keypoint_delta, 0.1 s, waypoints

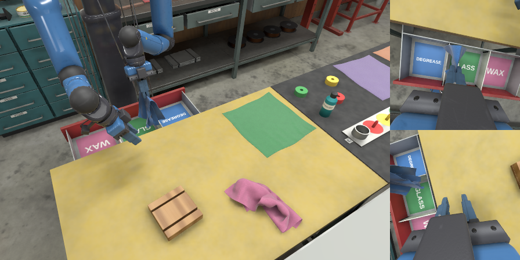R -203 651 580, 43 88 19, 41 0 -91, 32. L -197 652 805, 16 94 -30, -88 -1 -48, 4. Base. Camera 1564, 0 73 68, 100 0 0

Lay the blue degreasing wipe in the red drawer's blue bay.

R500501499 L492513501493505509501504513 B500500500
